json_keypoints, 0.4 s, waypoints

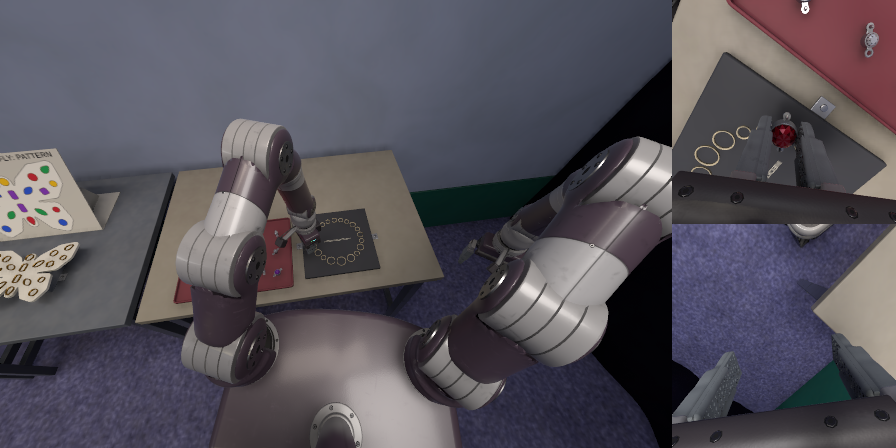R 326 -391 138, 0 0 -100, 43 91 0, 94. L 397 126 60, -1 1 -100, 79 61 0, 27. Base. Camera 13 4 787, 55 4 -83, 7 -100 0
{"right": {"points": [326.7, -391.5, 257.7, 302.0, -442.5, 137.5, 350.5, -339.4, 137.8]}, "left": {"points": [397.9, 124.4, 180.0, 415.8, 140.3, 60.1, 378.6, 111.7, 59.9]}, "base": [0.0, 0.0, 0.000]}

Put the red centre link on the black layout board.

{"right": {"points": [326.5, -391.9, 257.5, 301.9, -442.9, 137.4, 350.4, -339.7, 137.7]}, "left": {"points": [372.7, 33.9, 173.6, 392.2, 40.3, 53.5, 351.7, 29.0, 53.7]}}
